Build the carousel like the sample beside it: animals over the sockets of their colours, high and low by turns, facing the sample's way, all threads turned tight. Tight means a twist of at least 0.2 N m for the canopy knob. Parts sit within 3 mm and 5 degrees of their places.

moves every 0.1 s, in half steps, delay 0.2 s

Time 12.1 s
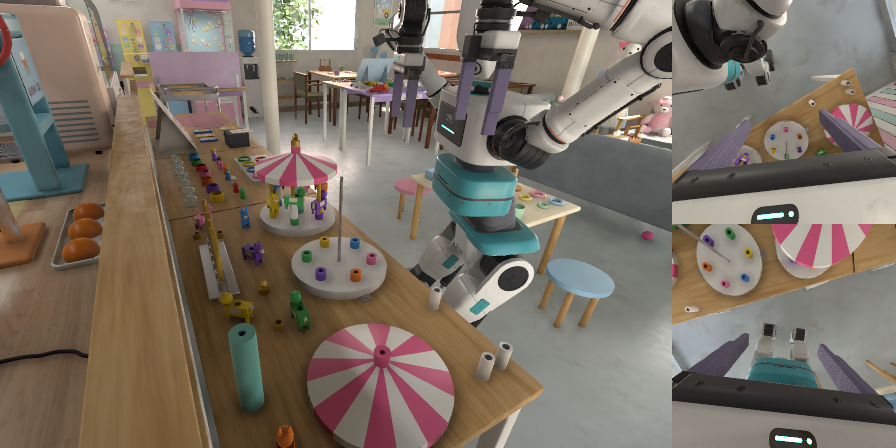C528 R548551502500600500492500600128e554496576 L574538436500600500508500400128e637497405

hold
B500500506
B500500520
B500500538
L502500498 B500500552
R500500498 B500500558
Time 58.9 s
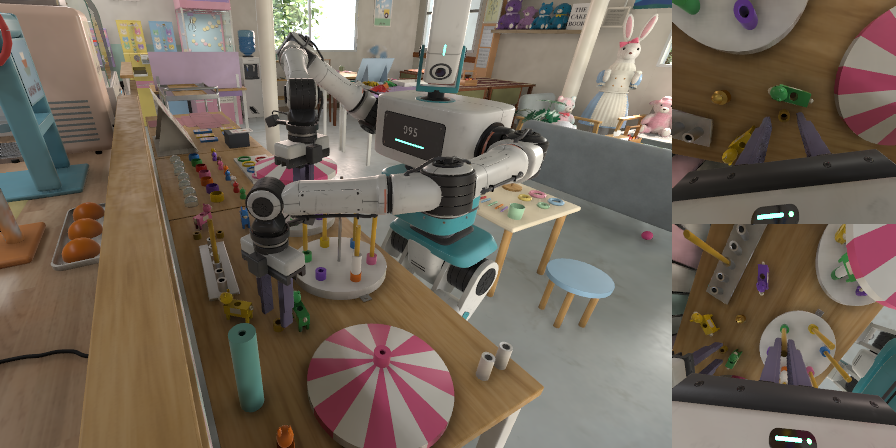C528 R483592438500600500565500576011e474509511 L473626383500600500576500435047e547552383

R506514501 L502508498
R504518503 L500516498
R500518500 L500522498
R500522500 L500522500
R500526500e501502494 L500518500
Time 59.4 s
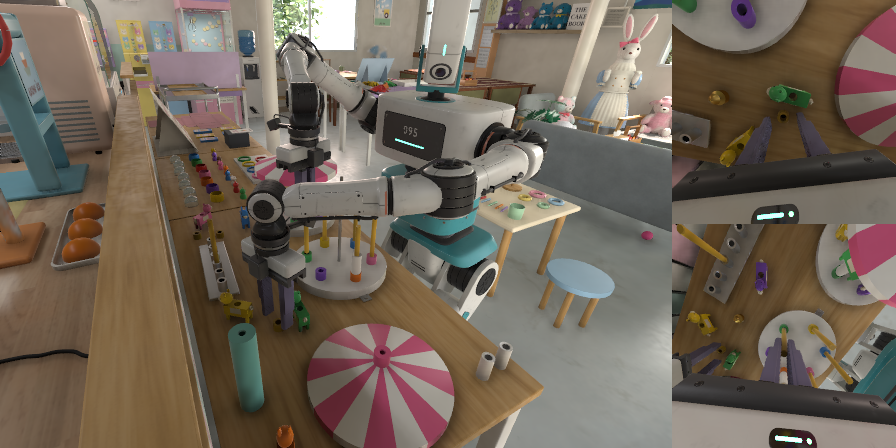C528 R484595438500600500565500576011e473510510 L473628383500600500576500435047e548554383

R500522500 L500514500
R500516500 L500508500
L500504500
hold
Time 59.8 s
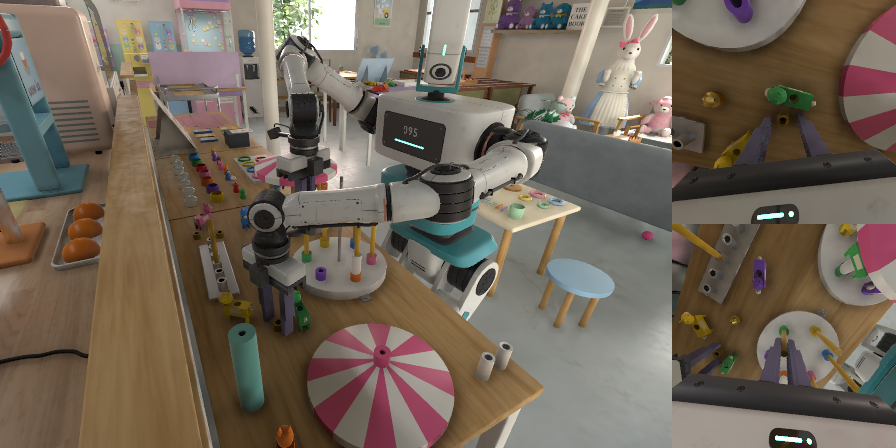C528 R484600438500600500565500576011e473511509 L473632383500600500576500435047e547555383

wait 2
R500504500500500500514 L500500500500500500460
L500500500500500500460
L500500498500500500460
hold
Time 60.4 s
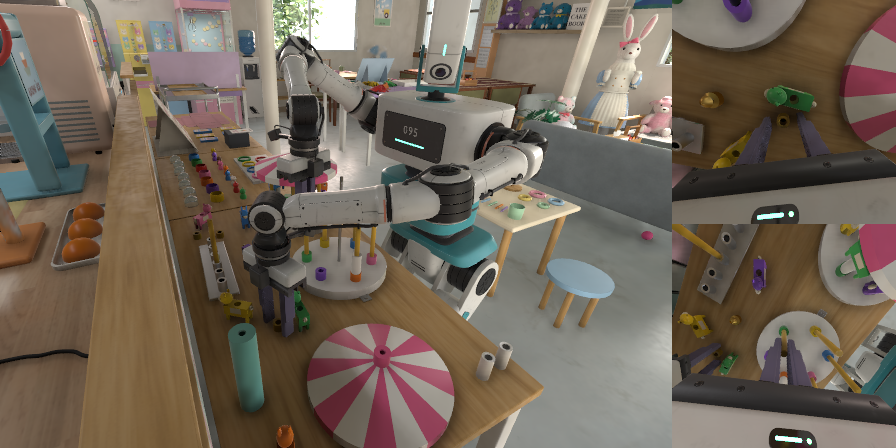C528 R484600438500600500565500576011e473511509 L473632383500600500576500435047e547555383

L500500500500500500460
R500502500 L500500502500500500478
hold
L500500500
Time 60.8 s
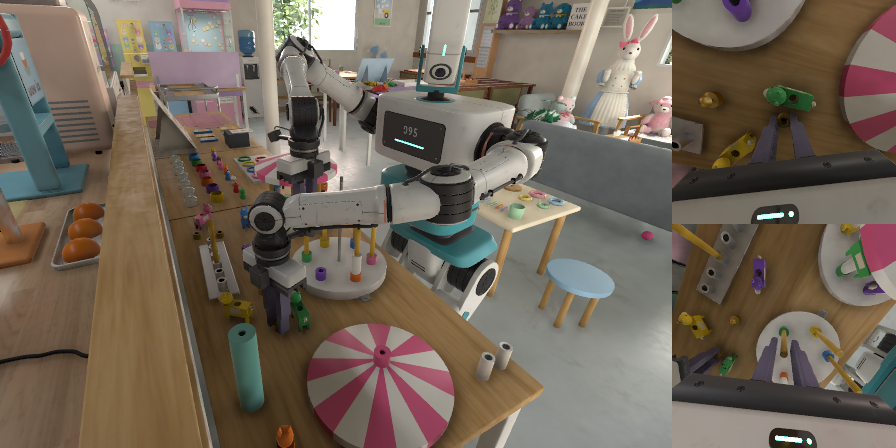C528 R484600438500600500565500576025e473511509 L473632383500600500576500435022e548555383

R500492500 L500494500
R500482500 L500482500
R500462500 L502460502
R500442500 L503434505
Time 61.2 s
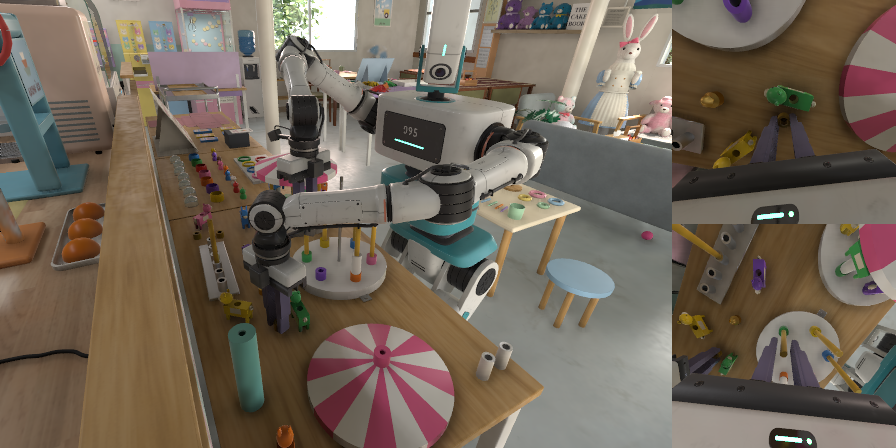C528 R484599438500600500565500576025e473510510 L473631383500600500576500435021e548555383

R495436503 L511412510500502500500
R488446512 L519398519
R473458526502498502505 L532398530500504498500
R454466543504496503500 L542402541500506498500
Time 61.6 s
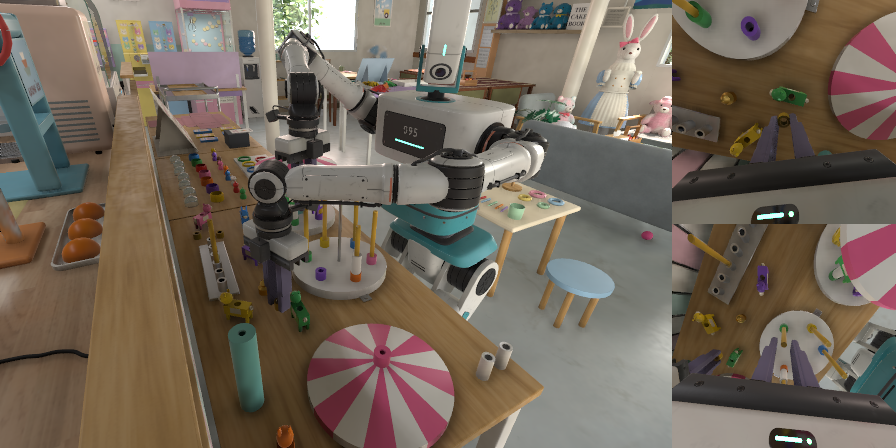C528 R483587439500600500565500576025e474507513 L475613385499600500576500435021e551545380

R435474560505492505500e491494553 L551410549e535444484
R421482570507490507500e490496557 L557418558500504498500
R416488565509488510500e490504549 L564428565502506498500
R414492551507488509500e490508533 L569438570502506498500
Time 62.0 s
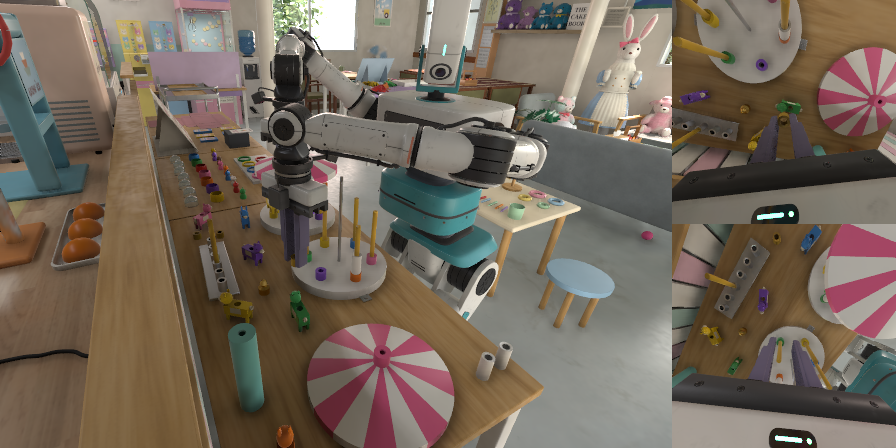C528 R470580451496600503561500579030e472506524 L486593395499600499573500432021e558534377

R416496531507490509500 L573446571502504498500
R421500511507492509500 L575452575500504498500
R427504490507492509500 L576460578500506498500
R430506468505492509500 L578466578502506498500
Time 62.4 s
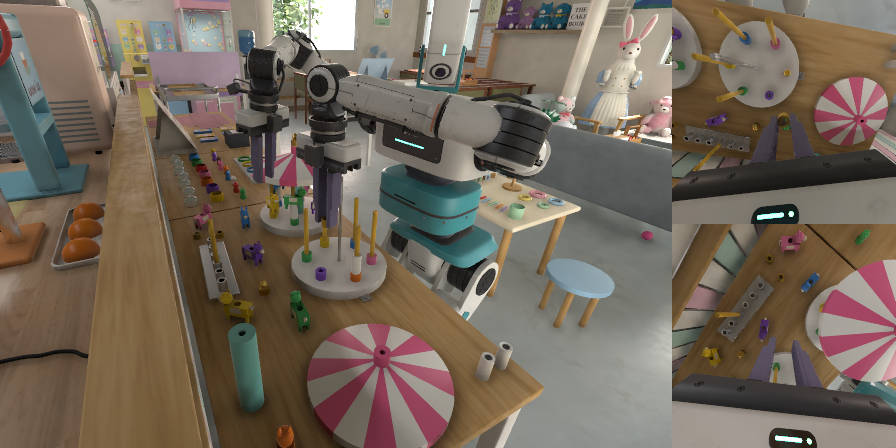C528 R452579459490599507554500584030e470508528 L501580411499600499571500429021e566526374

R432508446504490511500 L579476576502504498500e518474503
R433512426506488511500 L573490573503504496500e511476506
R437518414506488511500 L562506565e505484505
R444524410504490511500 L546524550502502498500
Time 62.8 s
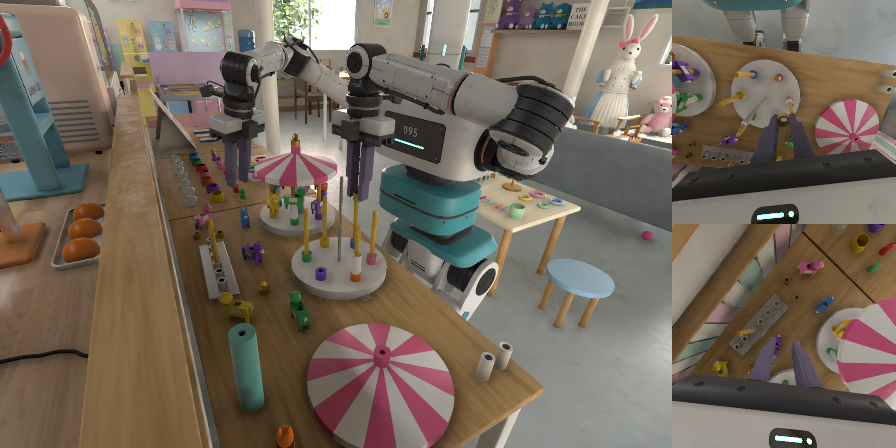C528 R437581448483598510548499588030e470513513 L518575427499600499568500426021e570521375

R458528422501492508500 L533536536
R473532443499496506500 L521544522
R484530465 L510540512
R491522482 L503526505
